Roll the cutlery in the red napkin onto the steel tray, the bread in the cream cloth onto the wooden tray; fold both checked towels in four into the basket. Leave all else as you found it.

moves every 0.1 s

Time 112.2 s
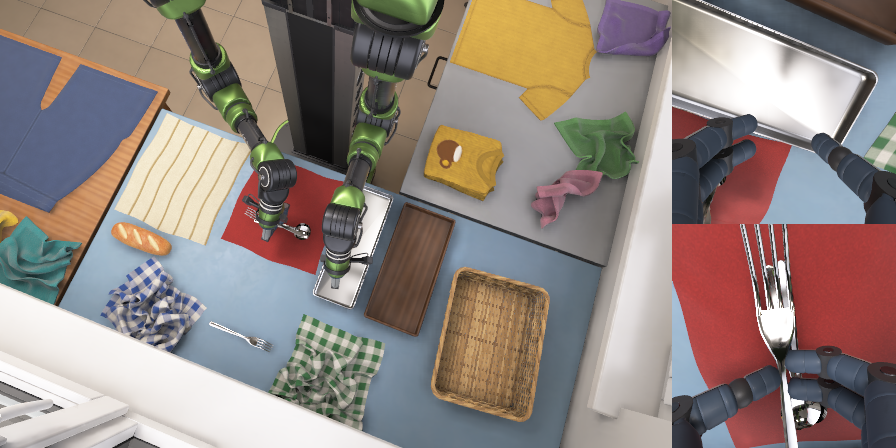C577 R462807322501600496540503592003t500489628i512509630m488509630e425763413 L505793289500600500489500401045t500531646i512470647m488470647e531762385

R504507510488499498500
R504508510487499497500
R504508510487499497500
R504509510487499497500
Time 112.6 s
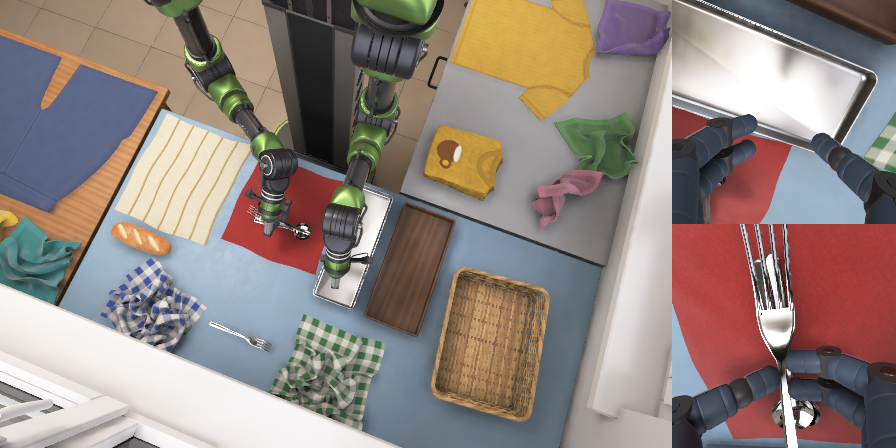C577 R463809324503599483540514591003t500489628i512509630m488509630e420762420 L505793289500600500489500401045t500531646i512470647m488470647e531762385

R504508509489499498500
R503508507491499498500
R502508505
R501508503497500499500
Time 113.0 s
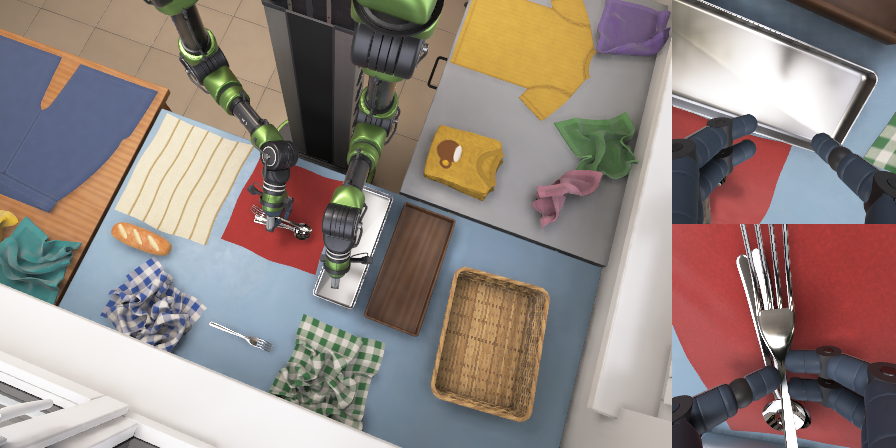C577 R464812326506596473539523589003t500489628i512509630m488509630e416762425 L505792289500600500489500401045t500531646i512470647m488470647e531762385

R500507502
R500505501
Rm500497499
Rt500503498i500497498
